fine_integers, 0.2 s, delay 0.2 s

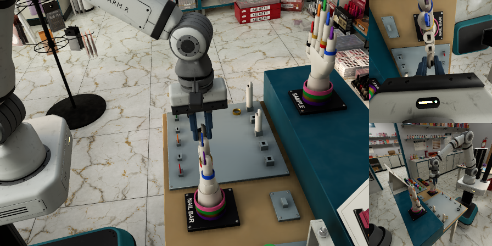R 531 -196 168, 0 0 -100, -99 14 0, 18. Camera 430 -781 649, 9 79 -60, 97 -20 -12
53139,-19587,16776,-20612,23702,37,1778

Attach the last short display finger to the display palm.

53038,-19659,16510,-20620,23722,18,1240
